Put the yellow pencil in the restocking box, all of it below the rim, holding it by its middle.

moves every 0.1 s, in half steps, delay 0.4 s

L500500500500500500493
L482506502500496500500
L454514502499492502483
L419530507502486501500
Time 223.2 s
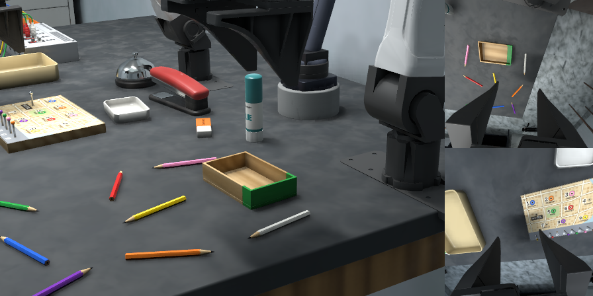C521 R412558528502600500546499411075 L511545415500600501547501412075

L384550511500482503483
L359570516500476503500
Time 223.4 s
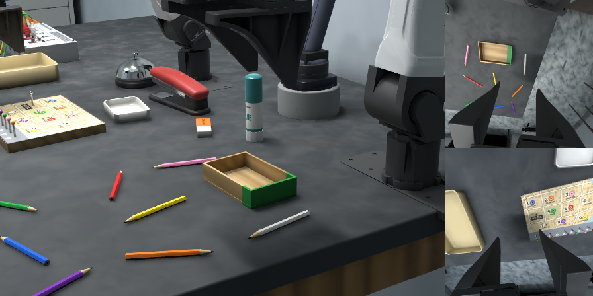C521 R412558528502600500546499411075 L511545415500600501547501412068

L349588520501472506491
L361606524500468503500
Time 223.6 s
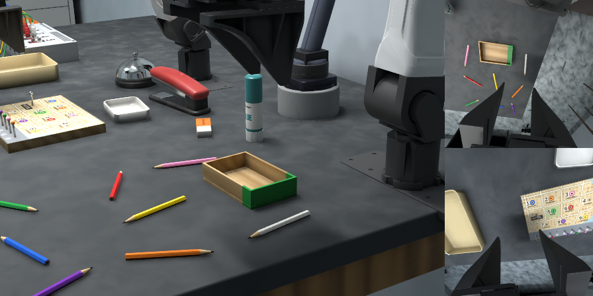C521 R412558528502600500546499411075 L509547415502600502548501412054

L382622525502468501500
L412622521503468500500
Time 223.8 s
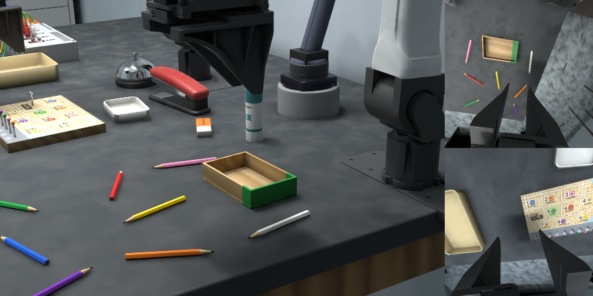C521 R412558528502600500546499411075 L501551416504600503551501414037

L437610517502472501500
L460590511502478501500
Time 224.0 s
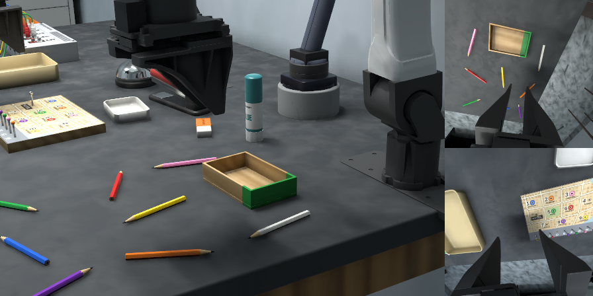C521 R412558528502600500546499411075 L491558418505600504555500417028

L474564509502484501500
L481542506
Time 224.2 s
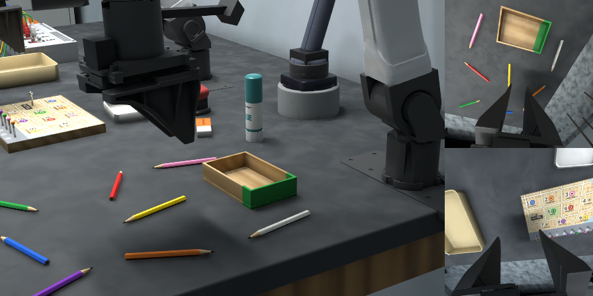C521 R412558528502600500546499411075 L483569420506600504562500421028

hold
hold
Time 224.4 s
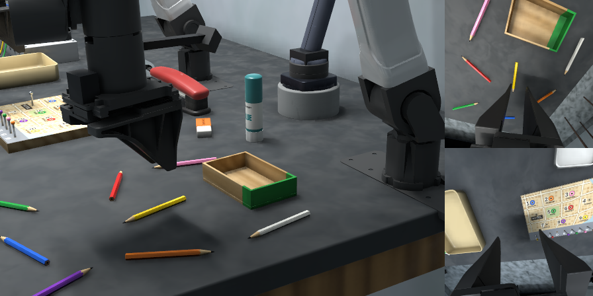C521 R412558528502600500546499411075 L482574420506600505565500424028

L499516509
hold
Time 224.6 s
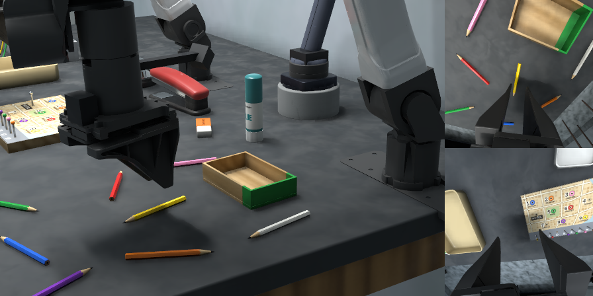C521 R412558528502600500546499411075 L480577420506600505567500426028

L503522510504500498500
L504536508504504498500
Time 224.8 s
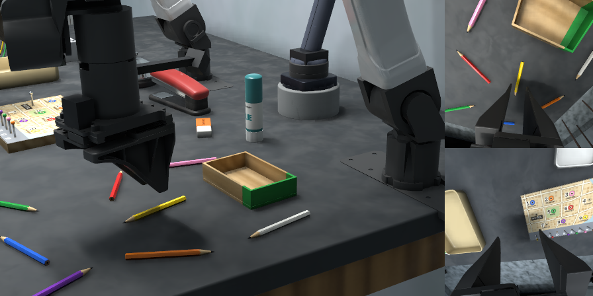C521 R412558528502600500546499411075 L479577420504600504568501426028

L504546508504506498500
L504554508
L503552507
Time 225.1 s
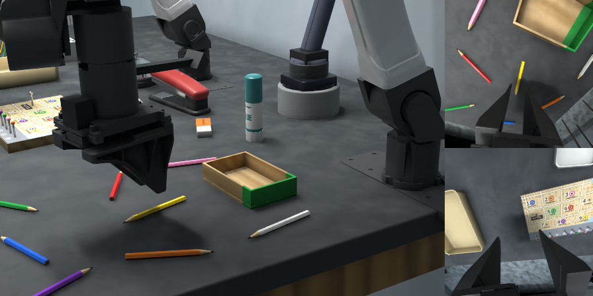C521 R412558528502600500546499411075 L479577420504600504568501427028

L500544507
L498532506
